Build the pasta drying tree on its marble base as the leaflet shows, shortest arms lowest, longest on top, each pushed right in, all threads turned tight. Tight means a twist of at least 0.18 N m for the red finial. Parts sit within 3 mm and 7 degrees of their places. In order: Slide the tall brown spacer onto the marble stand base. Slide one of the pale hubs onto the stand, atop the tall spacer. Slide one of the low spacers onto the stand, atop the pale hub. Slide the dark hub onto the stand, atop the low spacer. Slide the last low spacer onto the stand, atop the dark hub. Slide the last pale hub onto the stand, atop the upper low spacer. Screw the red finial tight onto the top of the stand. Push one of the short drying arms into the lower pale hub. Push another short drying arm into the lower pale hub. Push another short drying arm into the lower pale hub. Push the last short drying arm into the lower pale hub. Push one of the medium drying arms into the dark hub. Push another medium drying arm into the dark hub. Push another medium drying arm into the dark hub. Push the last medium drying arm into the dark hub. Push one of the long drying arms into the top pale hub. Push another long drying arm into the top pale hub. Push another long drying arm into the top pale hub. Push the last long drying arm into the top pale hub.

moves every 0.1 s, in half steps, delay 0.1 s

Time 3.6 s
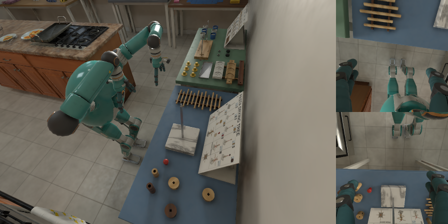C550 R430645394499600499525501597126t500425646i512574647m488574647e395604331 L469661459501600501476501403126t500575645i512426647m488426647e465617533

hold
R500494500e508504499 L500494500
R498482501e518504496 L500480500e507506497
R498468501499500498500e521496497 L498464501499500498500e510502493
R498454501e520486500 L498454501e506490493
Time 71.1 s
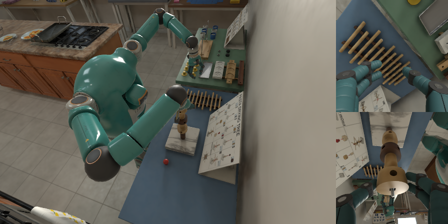C550 R499645374506586551401498516050t500467645i512533646m488534646e443602291 L534678477516599494589488544038t500528646i512473647m488473647e476599535

R502500499t500503500i500498500m500497500
R500498500t500499500i500501500m500501500
R501496497t500498500i500502500m500502500
R498490480t500497500i500503500m500503500
R495480457t500496500i500504500m500504500
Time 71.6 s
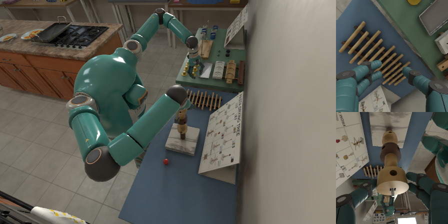C550 R499645373506586551401497516054t500464646i512535647m488536647e443602291 L534678477516599494589488544038t500528646i512473647m488473647e476599535

R490468426t500494500i500505500m500505500
R484464402495496503500m500504500e447484474
R474492401482490512500m500502500e467482486
R467532413466484521500t500499500e496490500
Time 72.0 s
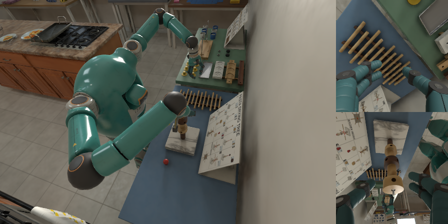C550 R497639356504587549401497515064t500459646i512539647m488541647e434600286 L534678477516599494589488544038t500528646i512473647m488473647e476599535

R463578447458486527500i500501500e522504511
R462604484455496526500e537510519
R462622514458512523500e543518520
R464622531464526513500e542524518
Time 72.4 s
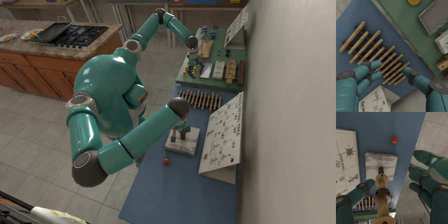C550 R488657346485597521403482513065t500459646i512540647m488541647e436600288 L534678477516599494589488544038t500528646i512473647m488473647e476599535

R463616533470534500500e529528512
R460618524477536492500e516536505
R458612493485524485500e488538486
R455606463489510483500e464540472
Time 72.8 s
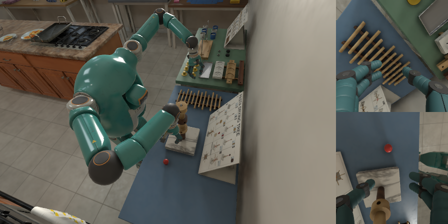C550 R480682351489599504408488538065t500458646i512540647m488541647e443606290 L534678477516599494589488544038t500528646i512473647m488473647e476599535

R457598441493496483500e445538461
R466584437497488486500
R480570459498490492500
R494550485
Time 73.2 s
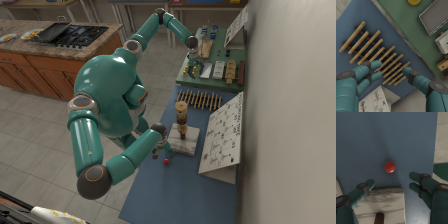C550 R471702339499600500407499536065t500458646i512540647m488541647e433615283 L534678477516599494589488544038t500528646i512473647m488473647e476599535

R501528497
hold
hold
hold
R503516496t500505500i500495500m500495500
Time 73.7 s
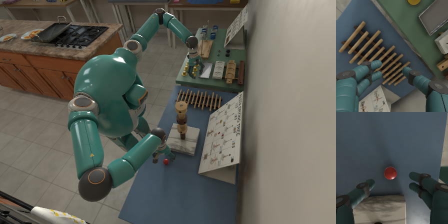C550 R471707339500600500406500535065t500458646i512540647m488541647e432618283 L534678477516599494589488544038t500528646i512473647m488473647e476599535

R506532494
R506542494t500505500i500495500m500495500
R504542495t500505500i500495500m500495500
R501536497t500505500i500495500m500495500
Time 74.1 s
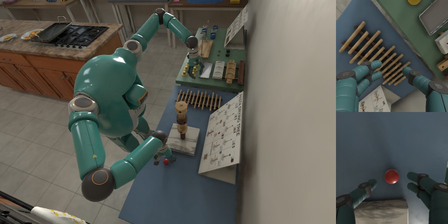C550 R472713338500600500406500535056t500463646i512536647m488537647e433622283 L534678477516599494589488544038t500528646i512473647m488473647e476599535

R500524500t500502500i500499500m500499500
R500512500t500506499i500496499m500495499
Rt500503500i500498500m500498500
Rt500506498i500495499m500495499
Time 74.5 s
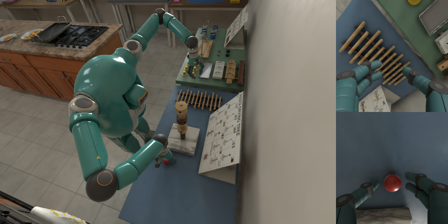C550 R472719337500600500406500535048t500467646i512532646m488533647e434625284 L534678477516599494589488544038t500528646i512473647m488473647e476599535

Rt500498500i500500501m500500501
Rt500503500i500497500m500497500
Rt500510501i500489500m500489500
Ri500488500m500488500
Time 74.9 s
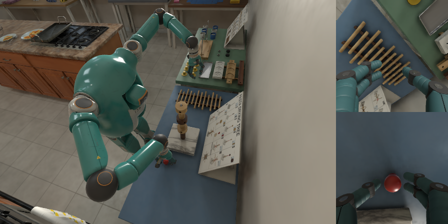C550 R472719337500600500406500535040t500471645i512529647m488529647e433625284 L534678477516599494589488544038t500528646i512473647m488473647e476599535

Rt500507500i500492500m500492500
Rt500504498i500497499m500497499
Rt500511496i500493498m500492497
Rt500517493i500489496m500487495
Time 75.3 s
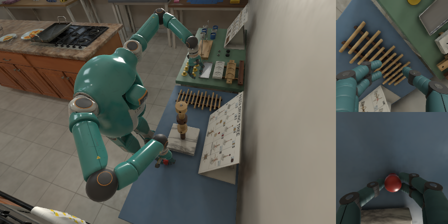C550 R472719337500600500406500535025t500479645i512520646m488521647e433625284 L534678477516599494589488544038t500528646i512473647m488473647e476599535

Ri500488495m500487495
R500496500t500517493i500487495m500485495
R501480502i500487496
R502456504500496500500
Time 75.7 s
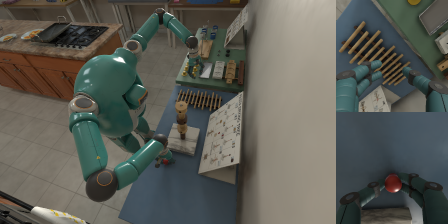C550 R472718337500600500406500535022t500481645i512519646m488521646e433625284 L534678477516599494589488544038t500528646i512473647m488473647e476599535

R506428511499486503500
R509406520500476504500
R513392529498468505500e518436513
R516386534498464505500e524434519
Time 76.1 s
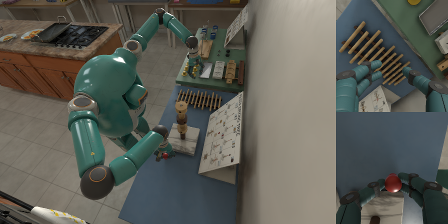C550 R474701340498600499403498523022t500481645i512519646m488521646e434617284 L534678477516599494589488544038t500528646i512473647m488473647e476599535

R519386535498464505500e526438522
R519388535498468505500e524444523
R519386535499472503500e520444524
R521388534499476503500e519444526
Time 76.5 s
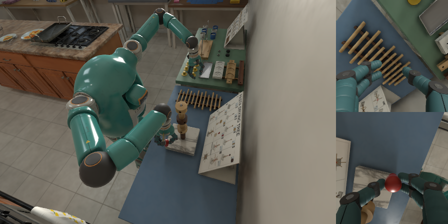C550 R478676348496600497400496498022t500481645i512519646m488521646e439603288 L534678477516599494589488544038t500528646i512473647m488473647e476599535

R521390534498482501500
R523388535499488498500
R527390538500492496500
R534394541500492496500e523450542
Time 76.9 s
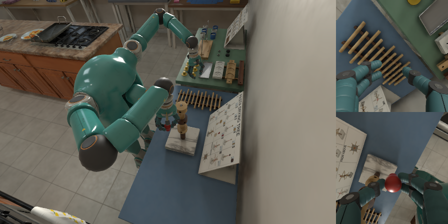C550 R483652355497600496401496485022t500481645i512519646m488521646e443592295 L534678477516599494589488544038t500528646i512473647m488473647e476599535

R543402550503486496500e532454551
R549410558503480496500e538462557
R557430563504474498500e548478563
R557450563506470499500e545486562
